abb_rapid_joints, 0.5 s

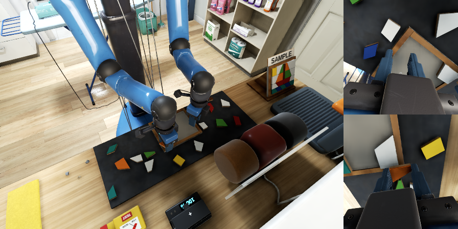R joints -16 23 82 0 -105 -76, 554 -81 846, 0 -1 -100, 100 4 0, 39. L joints -17 17 91 1 -108 43, 512 84 843, -1 -1 -100, 45 -89 0, 31. Torso joints 678. Base. Camera 836 -210 1449, -53 29 -80, 48 88 0
T_ROB_R: MoveAbsJ [-16.0,23.2,81.7,-0.3,-105.1,-76.4], vmax, fine, tool0;
T_ROB_R: g_MoveTo 38.9;
T_ROB_L: MoveAbsJ [-16.6,16.6,91.1,0.7,-108.0,43.4], vmax, fine, tool0;
T_ROB_L: g_MoveTo 31.4;
Set_torso [678.3];
Set_base [0.0,0.0,0.0];

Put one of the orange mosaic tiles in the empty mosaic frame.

T_ROB_R: MoveAbsJ [-24.0,22.4,81.8,-0.2,-104.4,-66.5], vmax, fine, tool0;
T_ROB_R: g_MoveTo 33.0;
T_ROB_L: MoveAbsJ [-11.0,19.4,85.2,0.4,-104.9,14.8], vmax, fine, tool0;
Set_base [0.1,-0.2,0.0];
